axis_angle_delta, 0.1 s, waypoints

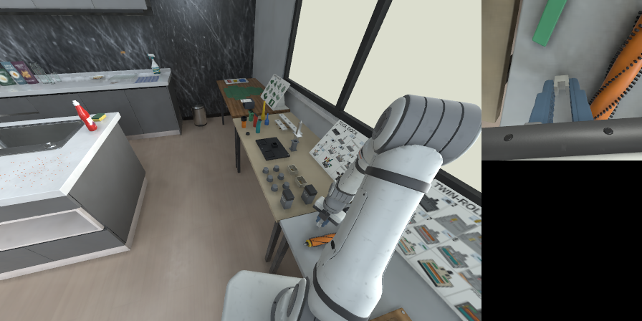R 413 -160 42, 0 0 -100, -72 -70 0, 17. Base. Camera 9 160 735, 74 9 -66, 12 -99 0

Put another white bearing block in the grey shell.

position: -2.8 -1.6 5.0; gripper: 0.9
base: 0.0 0.0 0.0
